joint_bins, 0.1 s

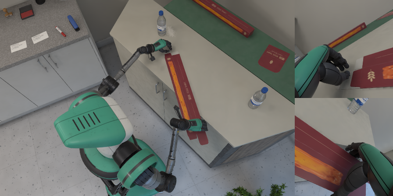R joints 12 19 -25 123 -15 -98 53, 455 -193 -5, 8 -6 -99, 85 -51 10, 96, tips 15 -23 117, 21 113 120, 4 89 126, -13 103 122, -28 106 101. L joints 46 25 -10 49 75 -32 -45, 735 328 18, 52 -25 -82, -82 12 -56, 6, tips 15 -37 124, 21 -57 126, 4 -58 126, -12 -58 122, -28 -60 109. Torso joints 314. Base. Camera 21 -415 1413, 22 37 -90, 74 -67 -9

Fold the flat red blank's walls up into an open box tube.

125 131 123 131 117 133 132 255 128 132 129 128 126 129 128 128 128 128 128 128 128 128 128 128 128 128 128 128 128 128 55 128 128 128 128 128 128 128 128 128 128 128 128 128 128 128 128 128 128 128
